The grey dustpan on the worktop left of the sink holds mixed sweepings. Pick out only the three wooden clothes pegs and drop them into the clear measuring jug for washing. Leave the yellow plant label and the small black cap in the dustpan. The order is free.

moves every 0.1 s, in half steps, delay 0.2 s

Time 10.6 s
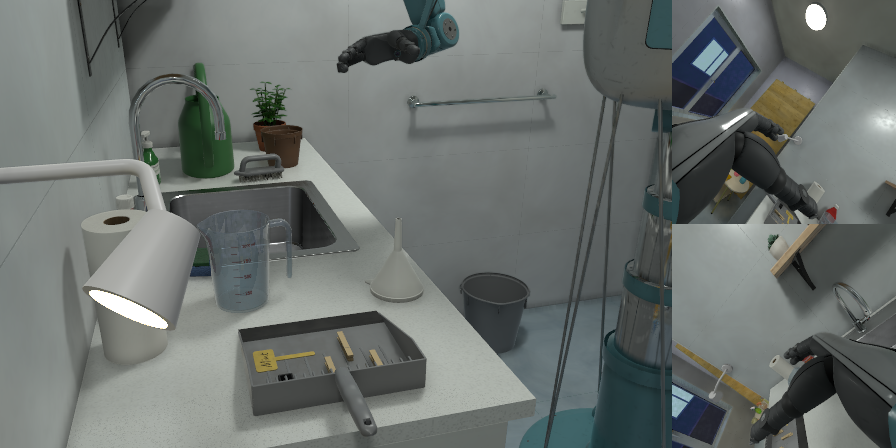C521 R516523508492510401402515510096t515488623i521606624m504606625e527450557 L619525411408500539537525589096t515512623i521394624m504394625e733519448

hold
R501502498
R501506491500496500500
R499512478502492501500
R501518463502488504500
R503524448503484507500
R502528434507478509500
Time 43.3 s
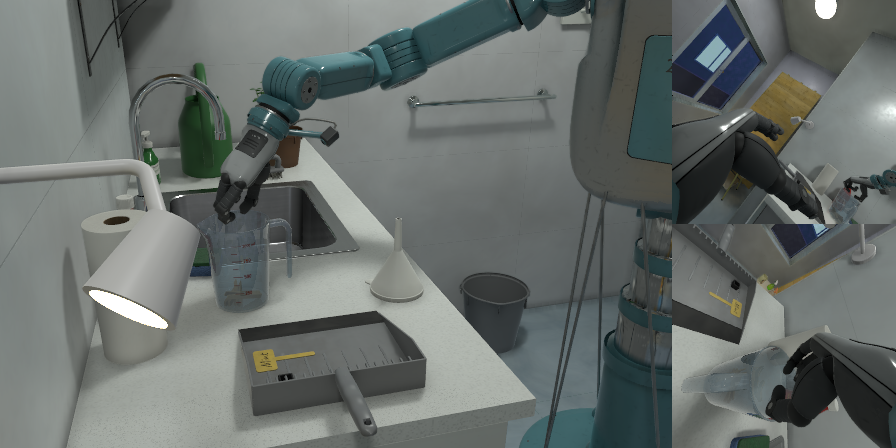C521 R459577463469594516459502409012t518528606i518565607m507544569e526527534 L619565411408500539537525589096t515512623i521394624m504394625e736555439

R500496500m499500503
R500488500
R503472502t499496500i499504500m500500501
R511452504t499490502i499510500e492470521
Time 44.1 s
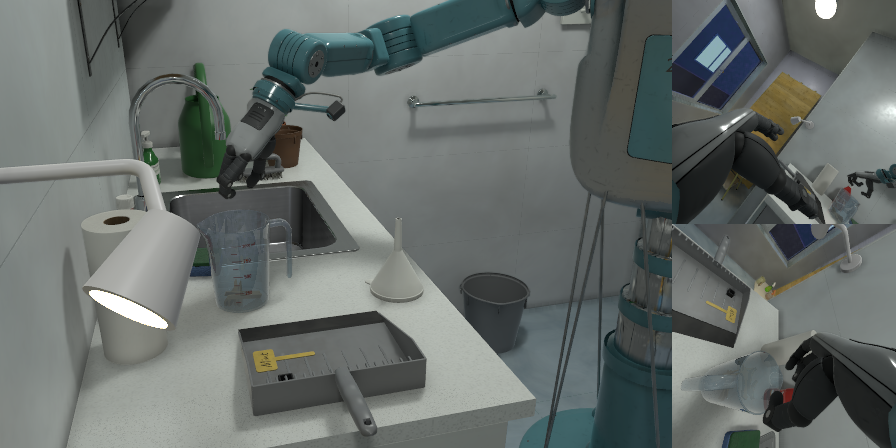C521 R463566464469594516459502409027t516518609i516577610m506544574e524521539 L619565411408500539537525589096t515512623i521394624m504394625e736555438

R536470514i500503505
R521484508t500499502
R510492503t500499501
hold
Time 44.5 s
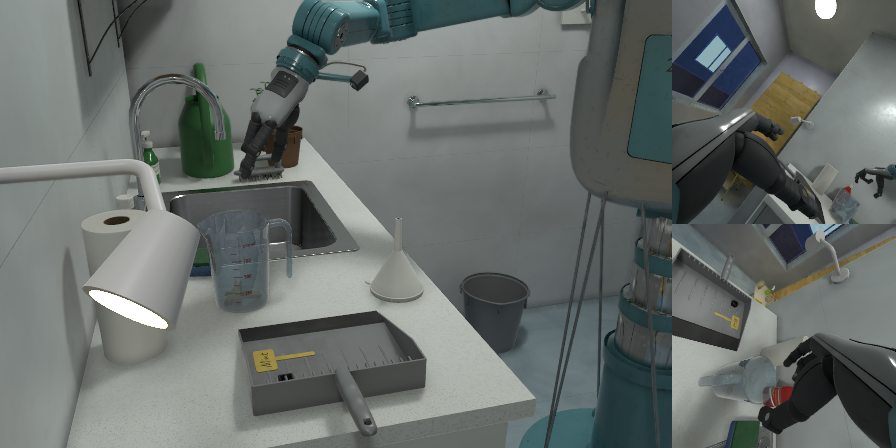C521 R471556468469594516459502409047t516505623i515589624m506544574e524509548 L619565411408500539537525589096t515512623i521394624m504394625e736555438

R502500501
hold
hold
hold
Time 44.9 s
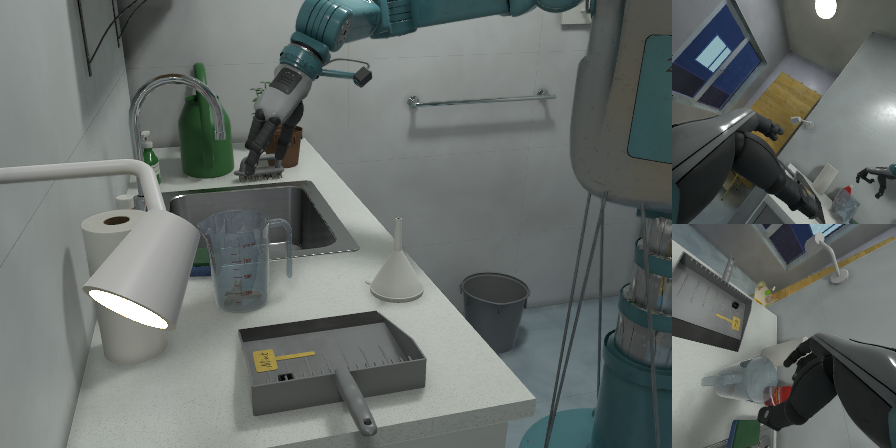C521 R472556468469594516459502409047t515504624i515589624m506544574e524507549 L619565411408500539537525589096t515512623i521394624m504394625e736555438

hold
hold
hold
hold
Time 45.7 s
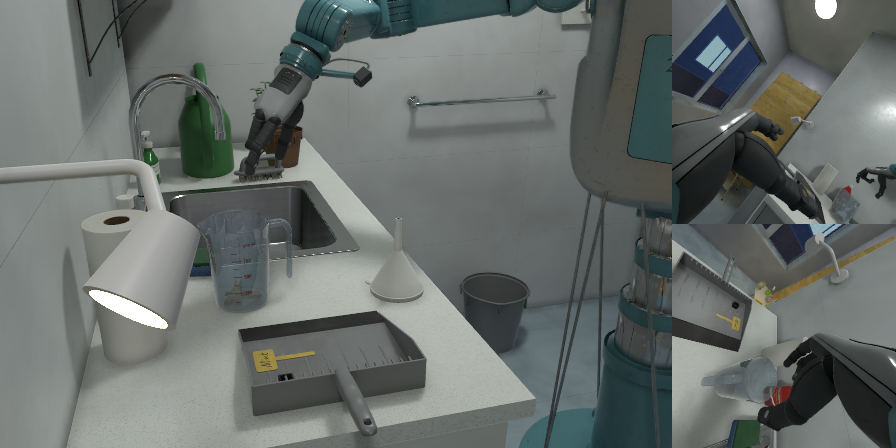C521 R472556468469594516459502409047t515504624i515589624m506544574e524507549 L619565411408500539537525589096t515512623i521394624m504394625e736555439

done
